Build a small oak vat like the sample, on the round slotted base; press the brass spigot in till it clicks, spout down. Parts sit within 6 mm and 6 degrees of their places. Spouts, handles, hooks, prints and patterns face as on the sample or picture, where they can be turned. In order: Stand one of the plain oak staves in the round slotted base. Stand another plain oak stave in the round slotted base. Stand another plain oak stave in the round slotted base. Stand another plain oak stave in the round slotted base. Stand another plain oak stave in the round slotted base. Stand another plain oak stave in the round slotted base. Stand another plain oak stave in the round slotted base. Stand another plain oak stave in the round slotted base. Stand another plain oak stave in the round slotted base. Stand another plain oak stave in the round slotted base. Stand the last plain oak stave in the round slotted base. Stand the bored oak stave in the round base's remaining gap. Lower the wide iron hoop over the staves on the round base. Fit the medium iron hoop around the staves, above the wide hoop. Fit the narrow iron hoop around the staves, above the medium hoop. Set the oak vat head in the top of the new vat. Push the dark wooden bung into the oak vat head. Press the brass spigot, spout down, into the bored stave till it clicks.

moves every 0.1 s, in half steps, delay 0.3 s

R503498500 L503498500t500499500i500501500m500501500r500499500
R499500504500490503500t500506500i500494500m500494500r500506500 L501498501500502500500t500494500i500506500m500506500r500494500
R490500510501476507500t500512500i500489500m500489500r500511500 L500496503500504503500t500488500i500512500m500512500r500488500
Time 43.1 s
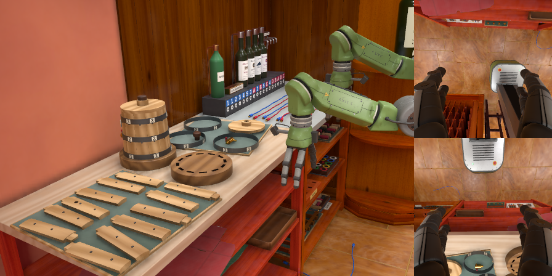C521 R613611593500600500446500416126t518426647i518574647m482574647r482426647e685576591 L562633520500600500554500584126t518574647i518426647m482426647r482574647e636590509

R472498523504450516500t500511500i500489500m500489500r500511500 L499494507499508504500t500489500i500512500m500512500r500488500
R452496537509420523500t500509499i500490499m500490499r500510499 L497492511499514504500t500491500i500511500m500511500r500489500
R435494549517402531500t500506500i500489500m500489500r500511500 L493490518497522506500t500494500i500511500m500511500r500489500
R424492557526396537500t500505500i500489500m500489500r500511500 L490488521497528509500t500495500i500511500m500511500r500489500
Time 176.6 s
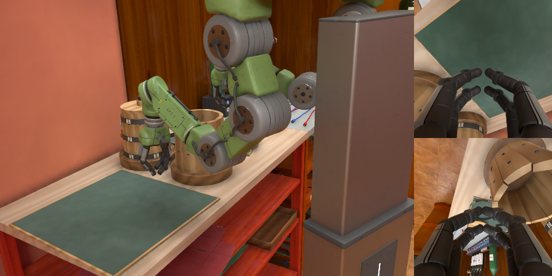C521 R517597595508591542400507503000t518493645i518505644m482507645r482495644e570576537 L456633541491599507407494464002t519509646i518492645m482491645r482509645e505597480

R570524558491436483500 L615458546507552516500t500503501m500496502
R570526558491436483500 L612456549506550517500i500495502
R568526559493436484500 L609458554504548516500
R568526559494434486500 L605464562500546514500
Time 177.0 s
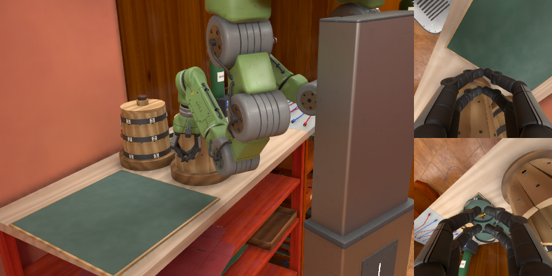C521 R531602607502593536410517460004t518490647i518510646m482510646r482490646e578582539 L480626551485598517401485502000t519508646i518494645m482492645r482507645e513598475

R568526559496434487500 L602470567497542511500
R570526558497434489500 L599476576493540507500
R570526558497434489500 L597484579489538503500
R570524558499434490500 L594490584484536499500
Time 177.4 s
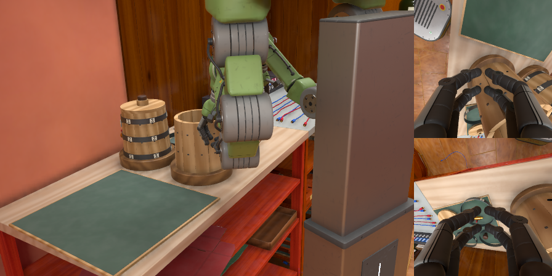C521 R544608620496595530440522423004t518490647i518510646m482510647r482490646e583586544 L502618562480595523410473534005t519510646i518490647m482490646r482510646e515596479

R568524556500436492500 L590498586482534496500
R561522549501442493500 L588502584482534493500
R551518542501450493500 L581502577484532493500
R536510529501464496500 L564500558490524493500
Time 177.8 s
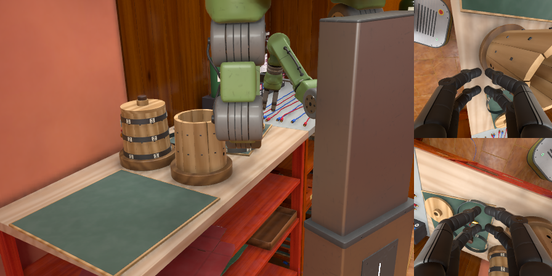C521 R558614632489596524482522404004t518490647i518510646m482510647r482490646e587589551 L521616579484597518423476559005t519510646i518490647m482490646r482510646e520590496

R521504515501478499500 L541498535496516496500
R510500501501490499500 L518498513500508497500
hold
R497496494
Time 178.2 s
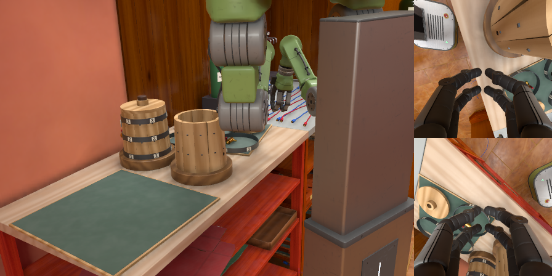C521 R568618641485597520513522403004t518490647i518510646m482510647r482490646e590590559 L537617594490599510435486575005t519510646i518490647m482490646r482510646e526581515

hold
hold
hold
R499500499 L499500499
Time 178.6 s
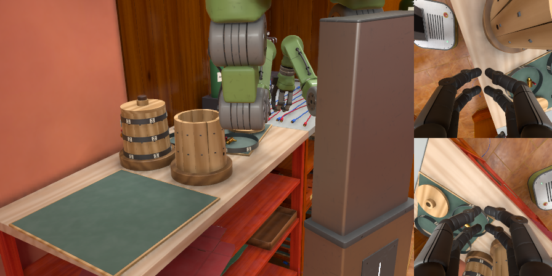C521 R569617640485597520516523404004t518490647i518510646m482510647r482490646e590590559 L538616595491599511437486576005t519510646i518490647m482490646r482510646e527580517

R496498496 L496500496
L496498496
hold
hold
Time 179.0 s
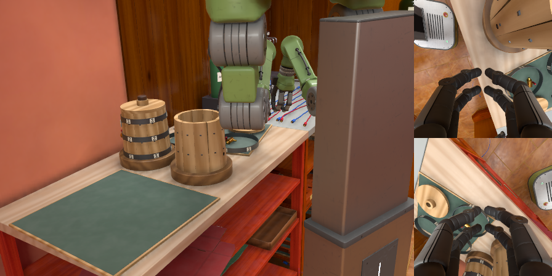C521 R568618641485597520516522404004t518490647i518510646m482510647r482490646e590590559 L538617595491599511437486576005t519510646i518490647m482490646r482510646e527580517

hold
B500499501
B499496504
B498492509
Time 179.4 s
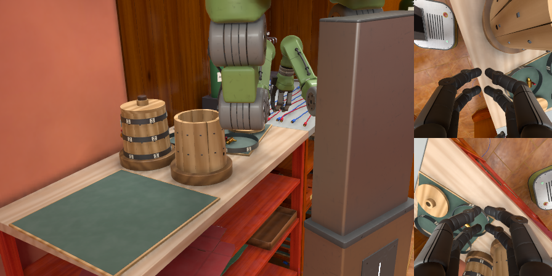C521 R568618641485597520516522404004t518490647i518510646m482510647r482490646e590590559 L538616595491599511437486576005t519510646i518490647m482490646r482510646e527580517

B497486514
B496481519
B495476523
B495472528
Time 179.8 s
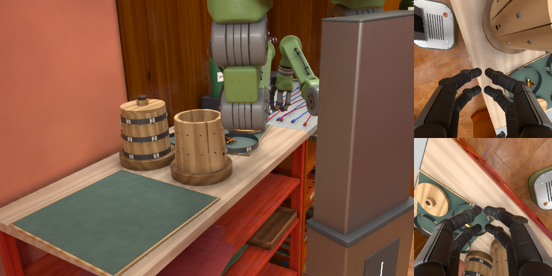C521 R567618641485597520518522404004t518490647i518510646m482510647r482490646e591590560 L538616595491599511436486575005t519510646i518490647m482490646r482510646e528580517

B494467533
B493463538
B493459542
B493455545
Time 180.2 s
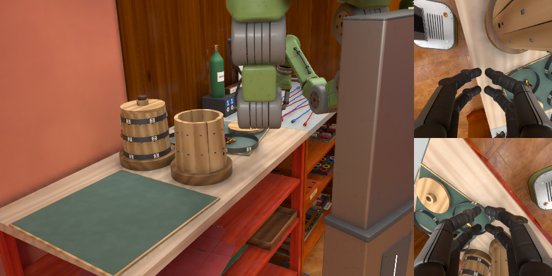C521 R565618645484597519524523406004t518490647i518510646m482510647r482490646e594590565 L539616597490599510431486571005t519510646i518490647m482490646r482510646e534580518

B492452549
B491448552
B490445556
B490442558
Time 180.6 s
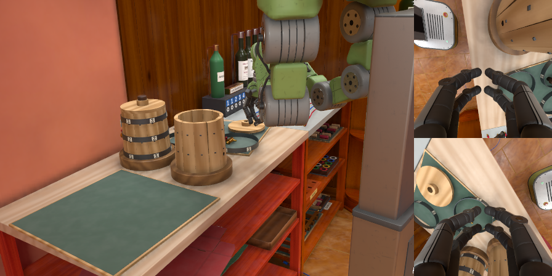C521 R561618651482597517536523409004t518490647i518510646m482510647r482490646e599590575 L541616600489599509422486562005t519510646i518490647m482490646r482510646e545580522

B490440561
B491438562
R499500499 B490437564
B490435565
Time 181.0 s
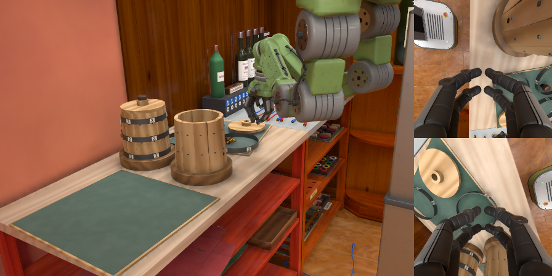C521 R554618658479597514550523416004t518490647i518510646m482510647r482490646e604590589 L543616605488599507414486548005t519510646i518490647m482490646r482510646e559580528

B490434567
B490433567
B490434567
B489434566
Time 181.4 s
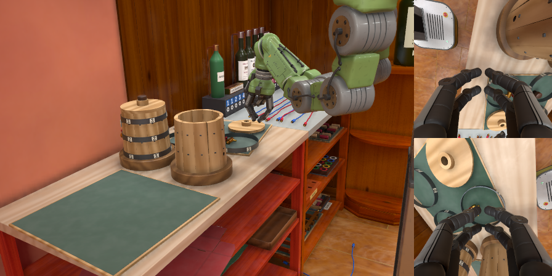C521 R545618665477597509564522427004t518490647i518510646m482510647r482490646e606590606 L543616610487599504406486532005t519510646i518490647m482490646r482510646e573580537

B490435566
B490436565
B490437564
B490439562
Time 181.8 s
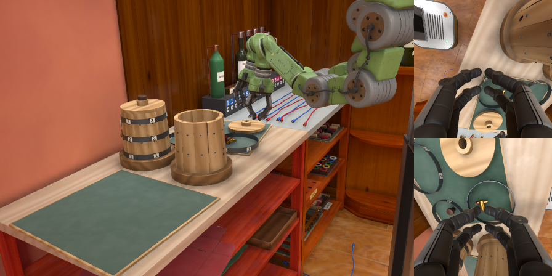C521 R534618670476597505577522440004t518490647i518510646m482510647r482490646e606590623 L543616616486599502402486513005t519510646i518490647m482490646r482510646e587580550

B490441559
B491444556
B491447554
B492450551
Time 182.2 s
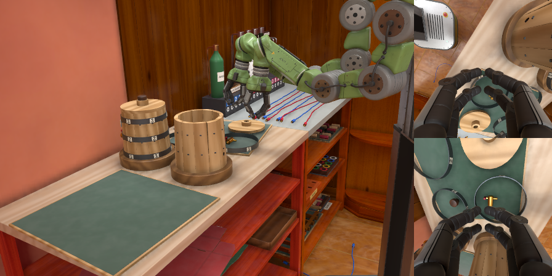C521 R523618673475597500587522455004t518490647i518510646m482510647r482490646e602590640 L542616621486599499401486495005t519510646i518490647m482490646r482510646e597580564

B492453547
B492457543
B493461539
B494466535
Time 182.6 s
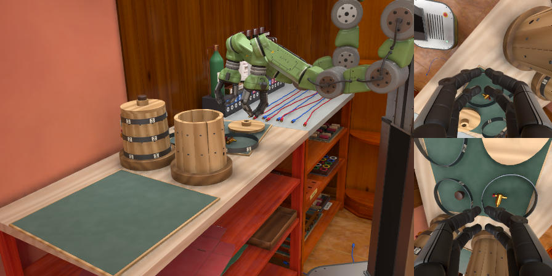C521 R514618674475597497592522469004t518490647i518510646m482510647r482490646e597590653 L540616626486599497403486480005t519510646i518490647m482490646r482510646e603580578

B494470531
B495475526
B496479521
B497484516
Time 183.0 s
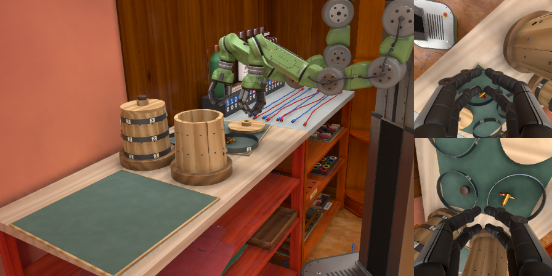C521 R507618674476597494595522479004t518490647i518510646m482510647r482490646e591590663 L538616629487599496406486470005t519510646i518490647m482490646r482510646e606580589

B497489511
B499494506
hold
hold
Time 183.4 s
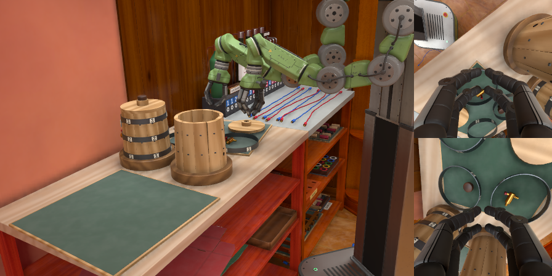C521 R503618673476597493596522485004t518490647i518510646m482510647r482490646e588590668 L537617630487599495408486464005t519510646i518490647m482490646r482510646e608580594

hold
hold
hold
hold
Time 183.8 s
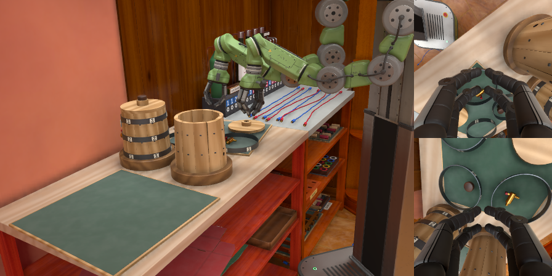C521 R503618673476597492596522485004t518490647i518510646m482510647r482490646e587590668 L537616630487599495408486464005t519510646i518490647m482490646r482510646e608580596

R503502500 L503502500
R503512497e497514500 L503512497e497514500
R503528497e497530500 L503528497e497530500
R503542497e499542501 L503544497e499542501
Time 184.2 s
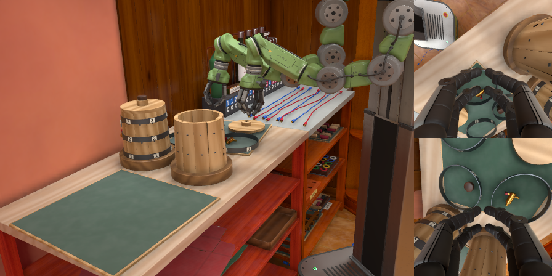C521 R503618673476597492596522485004t518490647i518510646m482510647r482490646e587590669 L537617630487599495408486464005t519510646i518490647m482490646r482510646e608580596

R501552499e500548500 L501554499e500548500
R503554500e500550500 L501552499e500550500
R504550499e500550500 L504548499e500550500
R504544499e497548500 L504544499e499548501
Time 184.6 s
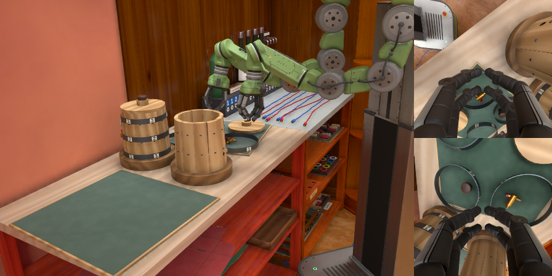C521 R503625673476597492596523485004t518490647i518510646m482510647r482490646e587595669 L537624630487599495408486464005t519510646i518490647m482490646r482510646e608585596

R503542497e497546500 L504546499e499546501
R501540499e497544500 L501542499e497544500
R501542499e497544500 L501542499e497544500
R501540499e497544500 L501540499e497544500
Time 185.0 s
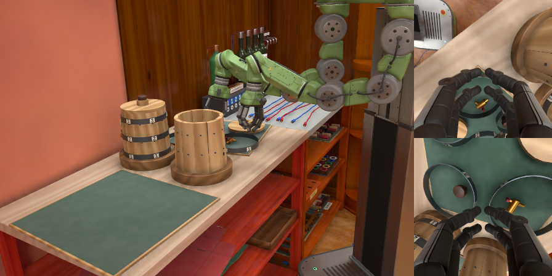C521 R503636673476597492596522485004t518490647i518510646m482510647r482490646e588606668 L537634630487599495408486464005t519510646i518490647m482490646r482510646e608596595

R501532499e496538501 L504532499e496538501
R504516499e496524501 L504518499e496524501
R504504499
hold
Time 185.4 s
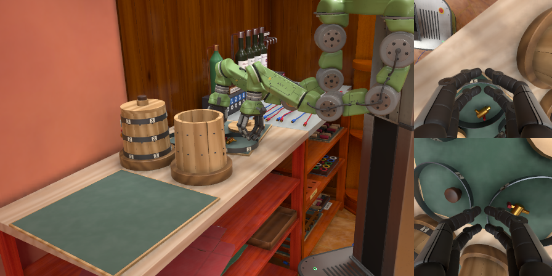C521 R503644673476597492596522485004t518490647i518510646m482510647r482490646e588615669 L537643630487599495408486464005t519510646i518490647m482490646r482510646e608605596

hold
L501500499
hold
R507500510503492500500 L503500500
